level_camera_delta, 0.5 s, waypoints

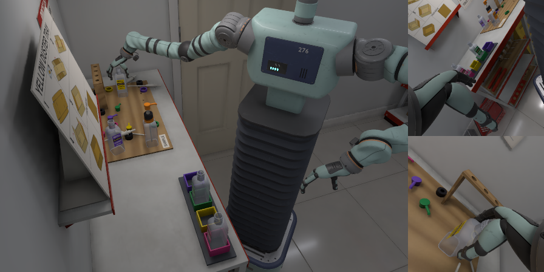R -418 762 1343, 0 100 -1, -97 0 -22, 68, tips 13 -1 104, 17 79 106, 3 80 105. L 356 696 579, 0 100 0, 100 0 4, 81, tips 13 10 103, 18 -89 104, 3 -90 105. Base. Camera 879, 1 65 76, 100 -1 0

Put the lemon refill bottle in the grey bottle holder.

R500503500501499501484t500509500i501493500m500491500 L500500500500500500500 B500500500
